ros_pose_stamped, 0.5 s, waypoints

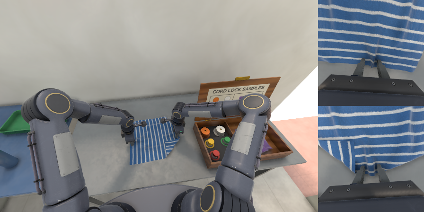R 474 -178 813, 0 1 -100, 100 6 0, 35. L 458 99 813, 0 0 -100, -100 -6 0, 34. Base. Head -8 47. Camera 51 -11 1545, 67 -9 -73, -14 -99 0
right_pose: {position: {x: 0.4739, y: -0.1777, z: 0.8133}, orientation: {x: -0.686, y: -0.728, z: -0.002, w: 0.002}}
right_gripper: {position: 0.0347}
left_pose: {position: {x: 0.4577, y: 0.0994, z: 0.8132}, orientation: {x: -0.729, y: 0.684, z: 0.001, w: 0.001}}
left_gripper: {position: 0.0342}
base: {forward: 0.0000, left: 0.0000, turn_left: 0.000}
head: {pan: -0.138, tilt: 0.821}

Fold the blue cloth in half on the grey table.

right_pose: {position: {x: 0.4739, y: -0.1780, z: 0.8108}, orientation: {x: -0.686, y: -0.728, z: -0.002, w: 0.003}}
right_gripper: {position: 0.0169}
left_pose: {position: {x: 0.4569, y: 0.1003, z: 0.8109}, orientation: {x: -0.729, y: 0.685, z: 0.001, w: 0.001}}
left_gripper: {position: 0.0174}
head: {pan: -0.141, tilt: 0.821}
